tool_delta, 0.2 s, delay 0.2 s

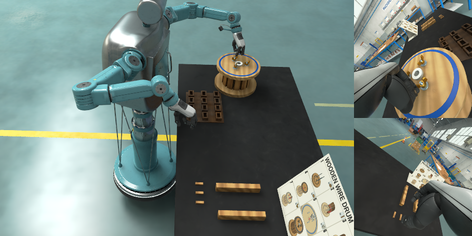R 59 993 989, 1 100 0, 96 0 -28, 26, tips 16 18 124, 15 75 125, 6 43 74. L 392 1133 1730, 0 100 0, -47 0 88, 0, tips 21 -44 80, 18 -44 123, 6 -43 74. Base. Camera 2157, 2 69 72, 100 -2 0

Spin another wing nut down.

R500500500500500500499t500500500i500500500m500500500 L504474500500500500500t500499500i499495501m500500500 B500500500
